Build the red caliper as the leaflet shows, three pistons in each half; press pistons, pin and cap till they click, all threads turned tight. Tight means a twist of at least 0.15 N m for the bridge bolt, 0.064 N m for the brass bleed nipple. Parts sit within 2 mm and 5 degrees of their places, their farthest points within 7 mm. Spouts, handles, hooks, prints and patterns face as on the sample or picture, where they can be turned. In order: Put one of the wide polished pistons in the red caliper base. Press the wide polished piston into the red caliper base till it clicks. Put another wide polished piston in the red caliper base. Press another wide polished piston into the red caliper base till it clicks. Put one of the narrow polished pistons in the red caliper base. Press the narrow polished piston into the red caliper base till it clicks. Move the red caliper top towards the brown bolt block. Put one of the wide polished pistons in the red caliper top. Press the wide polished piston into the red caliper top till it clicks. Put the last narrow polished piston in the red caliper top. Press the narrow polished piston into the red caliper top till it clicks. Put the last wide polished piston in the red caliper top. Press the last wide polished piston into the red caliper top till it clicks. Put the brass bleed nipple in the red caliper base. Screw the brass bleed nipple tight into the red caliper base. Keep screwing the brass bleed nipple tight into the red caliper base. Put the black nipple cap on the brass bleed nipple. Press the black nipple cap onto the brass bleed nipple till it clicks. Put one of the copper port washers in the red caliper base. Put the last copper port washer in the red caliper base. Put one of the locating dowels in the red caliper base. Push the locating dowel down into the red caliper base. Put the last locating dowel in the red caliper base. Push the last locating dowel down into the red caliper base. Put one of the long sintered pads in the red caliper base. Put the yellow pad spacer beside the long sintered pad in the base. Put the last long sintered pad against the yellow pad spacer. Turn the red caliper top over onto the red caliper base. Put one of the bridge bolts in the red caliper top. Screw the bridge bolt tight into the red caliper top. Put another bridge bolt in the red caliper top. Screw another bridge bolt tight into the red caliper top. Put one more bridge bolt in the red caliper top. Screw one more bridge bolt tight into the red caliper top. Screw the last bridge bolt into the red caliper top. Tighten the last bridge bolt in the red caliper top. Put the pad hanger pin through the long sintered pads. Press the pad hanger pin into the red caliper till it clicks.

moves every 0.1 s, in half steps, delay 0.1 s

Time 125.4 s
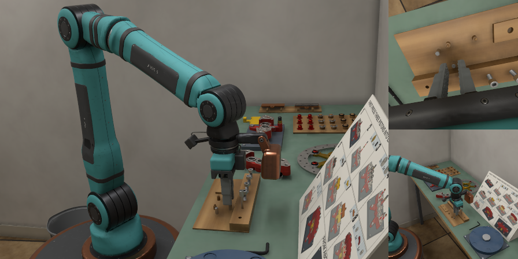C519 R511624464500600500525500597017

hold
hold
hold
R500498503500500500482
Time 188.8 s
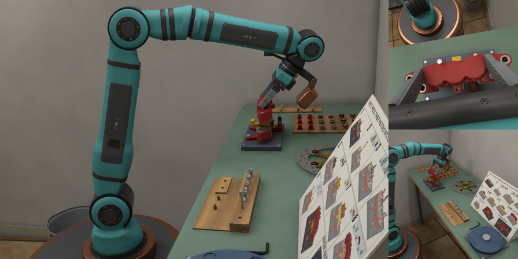C519 R550598579435574516523500597102

hold
R499500499
R497496497500500500500
hold
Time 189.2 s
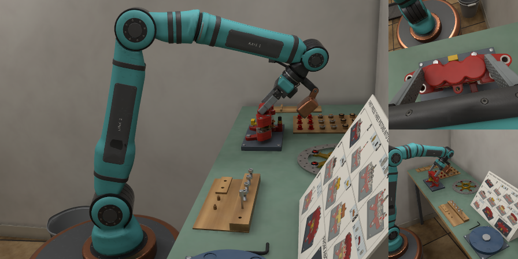C519 R550602579433572517525500597102

hold
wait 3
R497494497499500501500
hold
hold
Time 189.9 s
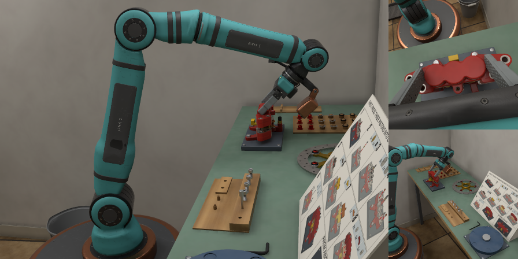C519 R550602579433572517525500597102

hold
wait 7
R499502499500502500500
R499508499
hold
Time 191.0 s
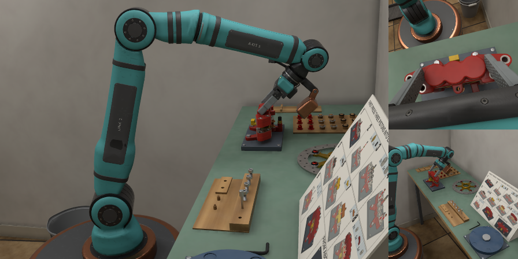C519 R550602579433572517526501597102

R499502499
R499500499
R499502499
R500506500
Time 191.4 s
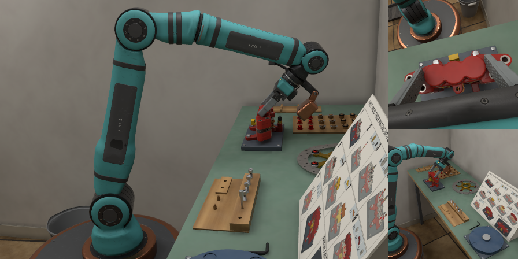C519 R550604579433572517526501597102

R500508500
R499512499
R499512499
R499508499
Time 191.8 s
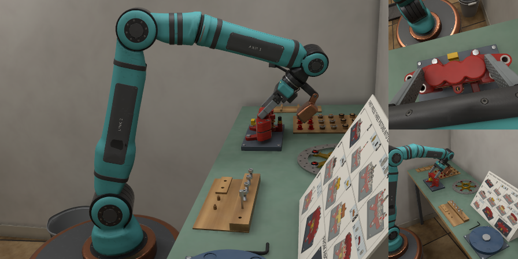C519 R550606579433572517526501597102

hold
hold
R499504499500500500510
hold
hold
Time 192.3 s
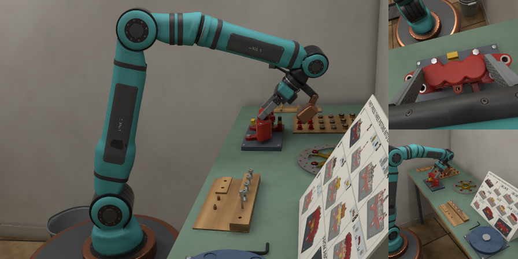C519 R550607579432572518525500597110

hold
R497492500
R497476500
R495452489499498496500
R491428470499492490500
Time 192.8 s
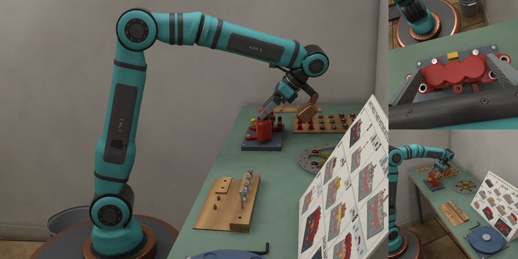C519 R550604579432572517525500597110

R483436439500484480460
R475466405501472469460
R470502376501466460460
R468520362502460456460
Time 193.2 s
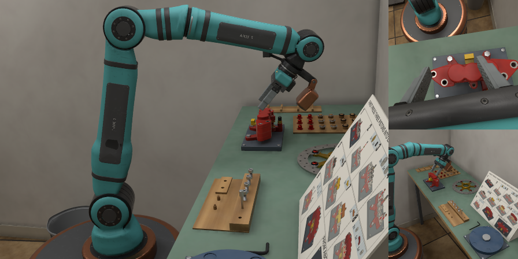C519 R546597565443581510512497599059

R468526359502460453461
R468526359501460455500
R469524361500462456500
R468524362501466460500
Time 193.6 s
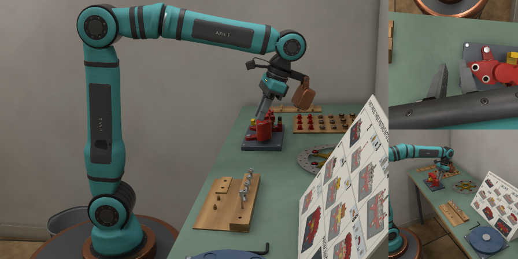C519 R541601541464593501489495599020

R468524362501468463500
R465524362502472468500
R466522363501476472500
R465522365502480476500
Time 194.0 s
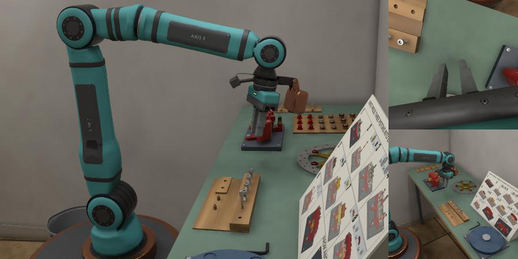C519 R535605518483599498471497596020

R463522363500482480500
R462522365502486484500
R459522365502488487500
R461522366502492490500
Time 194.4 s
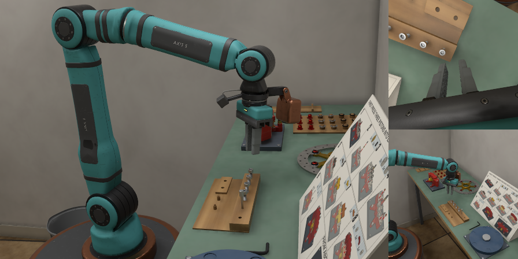C519 R529609495494600499463499593020

R461520366500492492500
R462520368500494492500
R466518383502494493500
R474514409
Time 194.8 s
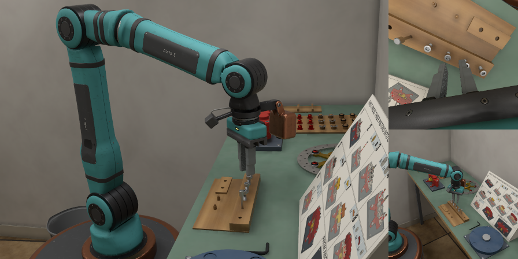C519 R523613473499600500459500591020

R481508443500496497500
hold
R495500491
hold
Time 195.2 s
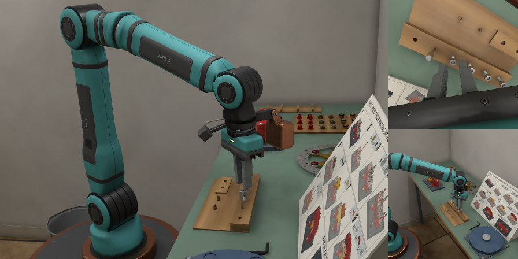C519 R521614466500600500457500590020

hold
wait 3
R501498504
R500498506
hold
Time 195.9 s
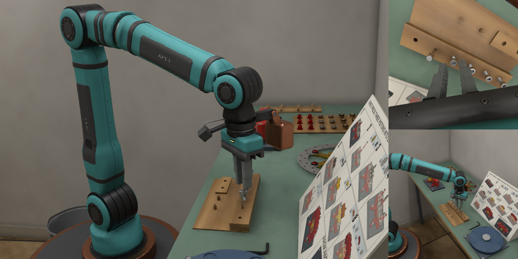C519 R521614466500600500457500590020

hold
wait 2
R499508501
R500518500
R500526500
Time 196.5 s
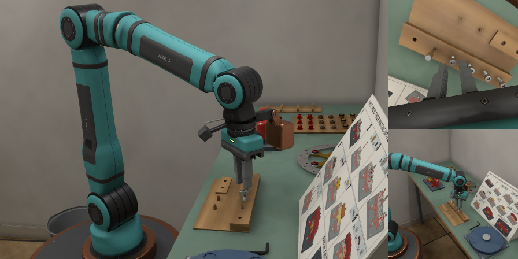C519 R521615466500600500457500590020

R499526501
hold
R499506501
hold
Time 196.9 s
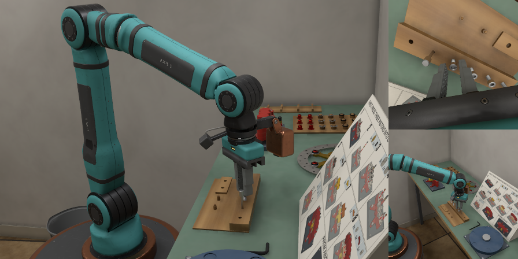C519 R521619466500600500457500590020

R499498501500500500479
hold
hold
hold
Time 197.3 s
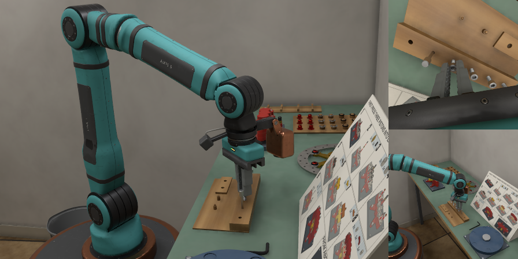C519 R521619466500600500457500590012

R499494501
R499480501
R498460504
R501430513
R506408527500496500500
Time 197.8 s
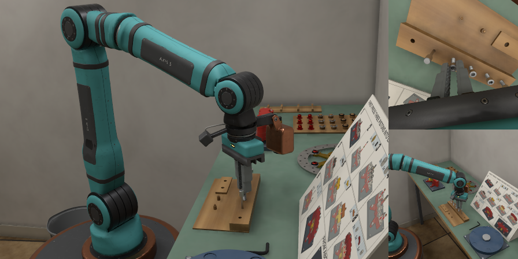C519 R521614466500600500457500590012

R517418564500490500500
R527444598500484500500
R534470625500480500500
R538480632500478500500
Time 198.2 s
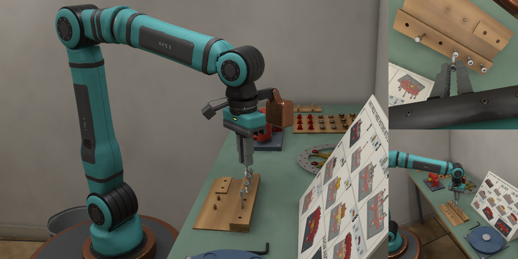C519 R525603480500600499450501587012

R538484635500478500500
R539484637501478499500
R539486637503478500500
R538484635503476500500
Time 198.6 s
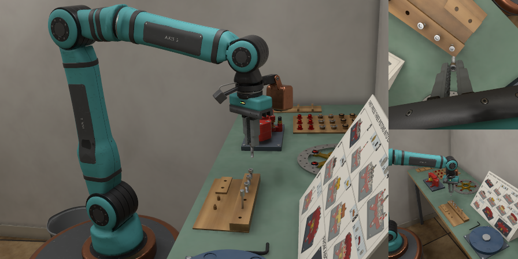C519 R532601502500600499439501580012

R538484635503476500500
R538484635501478499500
R539484637501478499500
R541484635501478499500
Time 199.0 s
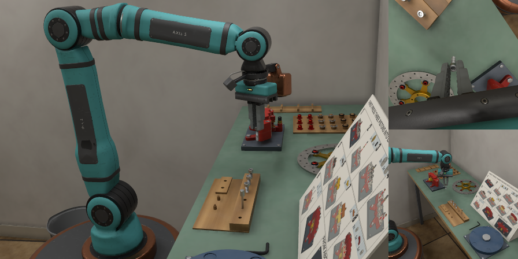C519 R539598525500600499429500571012

R541484635501478499500
R539486634503478500500
R538486635503478500500
R538484635503476500500
